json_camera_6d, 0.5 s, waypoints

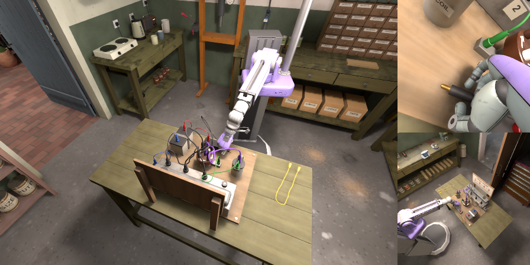R 168 104 1132, 6 47 88, -53 76 -37, 11, tips 17 27 104, 18 69 105, 6 36 87, -9 31 78, -18 32 70. Base. Camera 1762, -2 -69 -72
{"arm": {"position": [0.168, 0.104, 1.132], "rotation": [0.843, 0.447, -0.299, -0.534, 0.762, -0.367], "gripper": 0.011, "thumb": [0.017, 0.027, 0.104], "index": [0.018, 0.069, 0.105], "middle": [0.006, 0.036, 0.087], "ring": [-0.009, 0.031, 0.078], "little": [-0.018, 0.032, 0.070]}, "base": [0.000, 0.000, 0.000]}

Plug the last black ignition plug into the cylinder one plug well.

{"arm": {"position": [0.169, 0.105, 1.134], "rotation": [0.843, 0.448, -0.296, -0.533, 0.764, -0.364], "gripper": 0.004, "thumb": [0.017, 0.032, 0.104], "index": [0.018, 0.064, 0.105], "middle": [0.006, 0.036, 0.087], "ring": [-0.008, 0.031, 0.078], "little": [-0.018, 0.032, 0.071]}, "base": [0.000, 0.000, 0.000]}
